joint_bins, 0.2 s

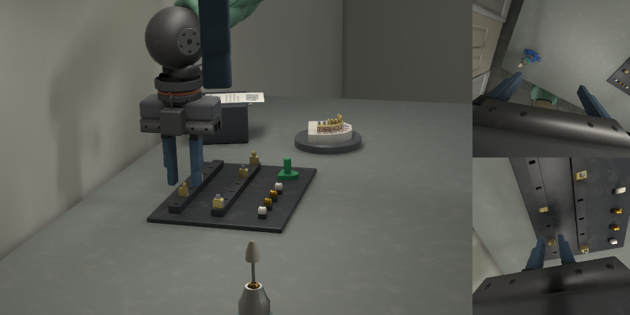R joints -57 137 32 92 116 -58 -44, 839 -412 48, 0 0 -100, -96 29 0, 26. L joints 108 33 -90 97 -74 97 -115, 773 72 319, 0 0 -100, 0 -100 0, 110. Torso joints 606. Base. Camera 762 698 437, 0 -95 -31, -100 1 -4

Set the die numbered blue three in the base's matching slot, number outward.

126 128 128 128 127 130 128 51 128 128 128 128 128 128 128 255 128 128 128 128
